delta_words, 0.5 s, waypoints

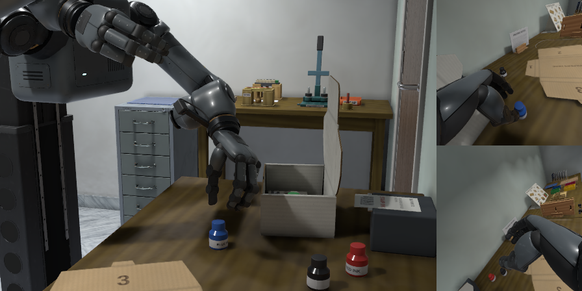R -91 29 786, 89 46 3, 4 -1 -100, 40, tips 16 18 124, 26 75 124, 6 75 124, -13 40 67. L 9 306 894, -24 92 -33, -70 7 71, 39, tips 16 -19 123, 26 -75 125, 6 -75 124, -13 -40 66. Base. Camera 1192, 0 22 97, 100 1 0

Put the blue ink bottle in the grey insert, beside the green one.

R away 1 open 1t500500500i500500500m500501500r500500501 L left 2 down 11 near 5 tipaway 0 close 1t500500500i500500500m500500500r500500499 B500500501
